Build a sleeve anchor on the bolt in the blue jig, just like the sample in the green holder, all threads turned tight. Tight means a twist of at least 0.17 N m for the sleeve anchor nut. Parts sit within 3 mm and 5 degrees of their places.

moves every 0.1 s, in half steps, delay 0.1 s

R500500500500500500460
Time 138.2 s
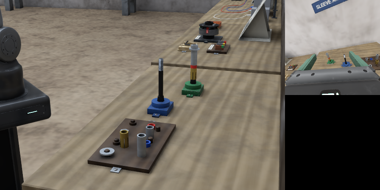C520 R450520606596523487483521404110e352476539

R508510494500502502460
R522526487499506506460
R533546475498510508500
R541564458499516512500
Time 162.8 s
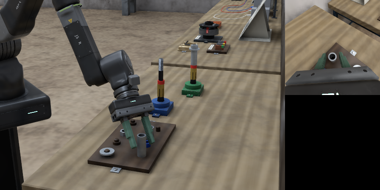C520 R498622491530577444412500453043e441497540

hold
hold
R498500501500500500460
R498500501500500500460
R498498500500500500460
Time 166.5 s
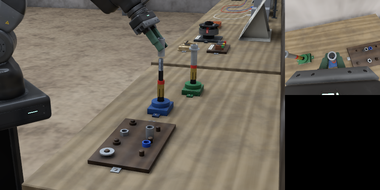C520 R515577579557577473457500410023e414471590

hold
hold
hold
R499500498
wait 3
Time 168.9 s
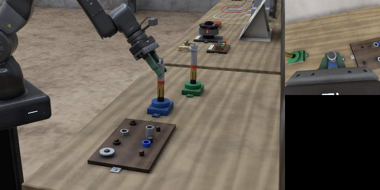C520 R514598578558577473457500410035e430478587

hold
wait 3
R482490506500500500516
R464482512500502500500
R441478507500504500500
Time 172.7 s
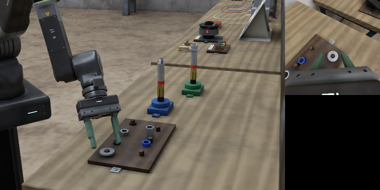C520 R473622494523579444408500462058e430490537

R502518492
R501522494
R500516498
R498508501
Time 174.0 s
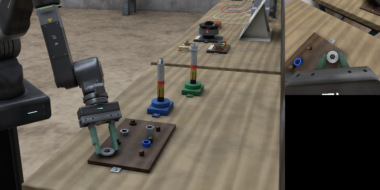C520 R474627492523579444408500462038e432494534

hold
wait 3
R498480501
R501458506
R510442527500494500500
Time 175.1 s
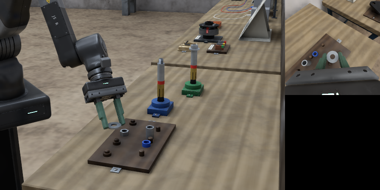C520 R479611504529579446412500453038e427483548

R539452587500478500500
R539452587500478500500
R539452587500478500500
R539454587500478498500
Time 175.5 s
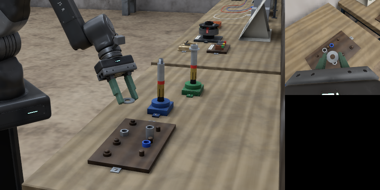C520 R488600524537579451421499439038e423477564

R539454585500478498500
R538452585500480500500
R539452587500480500500
R539454589500478500500
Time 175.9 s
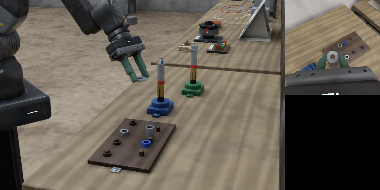C520 R498590543545579458432500427038e417472576

R539456587500478500500
R540462590502478500500
R540470592502478500500
R538484585500478500500
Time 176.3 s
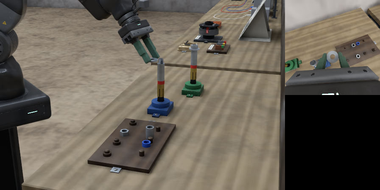C520 R507581563551579466445500417038e413470585

R532496573500480498500
R523506553500486498500
R513512532500492500500
R505508515502496500500
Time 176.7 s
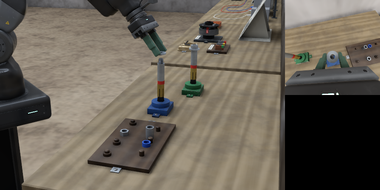C520 R513581578555579472456500410038e415471590

hold
hold
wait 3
R499500498
R499500496
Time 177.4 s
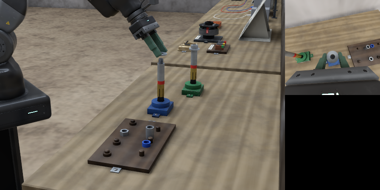C520 R514582579555579474457500410038e416472591

hold
hold
hold
R498506500
R498514500
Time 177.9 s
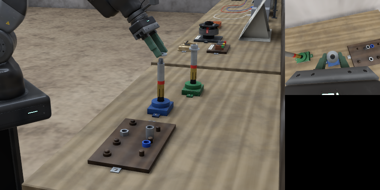C520 R514582579555579474457500410038e417472591

R498516500
R498514500
R496514499
R498514500
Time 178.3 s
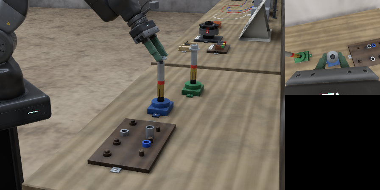C520 R514586579555579474457500410038e419473590

R498514500
R498514500
R498508500
hold
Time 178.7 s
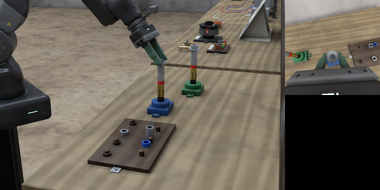C520 R514589579555579474457500410038e422474590

hold
R498500500500500500520
hold
hold
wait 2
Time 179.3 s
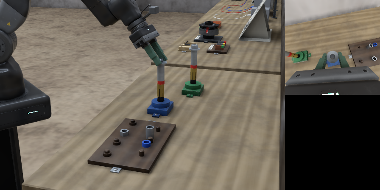C520 R514589579555579474457500410044e422474590

R499498498
hold
hold
hold
R482490506
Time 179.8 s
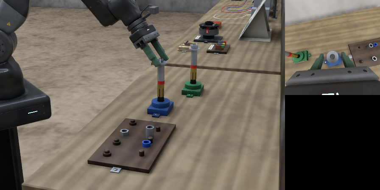C520 R514589579555579474457500410058e422474590

R462484514500500500484
R440484509501502504500
R426492493504506511500
R433516462506510518500
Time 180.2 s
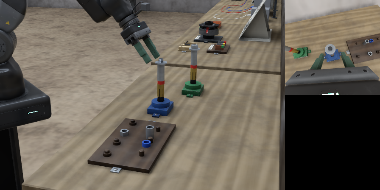C520 R504586580553581474456500410050e415472591

R448542432509512523500
R464558418511512525500
R473558415511514525500
R477558416513514524500
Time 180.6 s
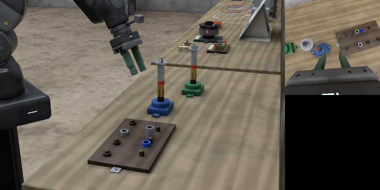C520 R493597564534591476447498415042e418472586

R477558416513512522500
R477558414513512522500
R477556416515514522500
R477556416516512520500
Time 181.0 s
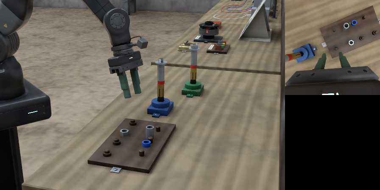C520 R489609547518597484440498420042e427477579

R478554419516512518500
R479548425517512516500
R482540436513510513500
R486528454510506511500
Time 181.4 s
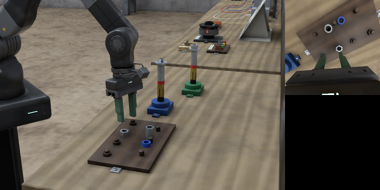C520 R485621530504600496434500425042e438485565

R488518471507504506500
R493508486
hold
hold
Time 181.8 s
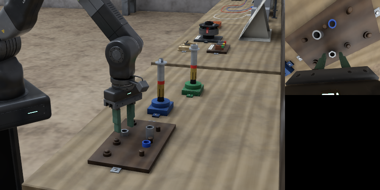C520 R483624525500600500432500427042e441490558

hold
hold
R498508500
R498518501500502500500
R496518501
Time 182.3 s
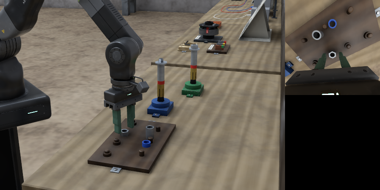C520 R483626525500600500432500427042e442490558

R498514501500500500500
R498506500
hold
R496498501500500500460
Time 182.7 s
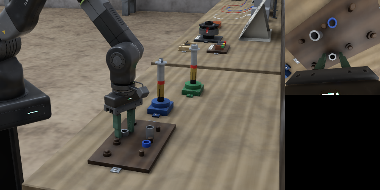C520 R483628525500600500431500427042e444492557

R498498501500500500460
R498498501500500500460
hold
R498498500500500500474
hold
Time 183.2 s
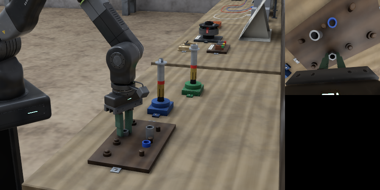C520 R483628525500600500431500427023e444492557

hold
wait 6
R495498503
hold
hold
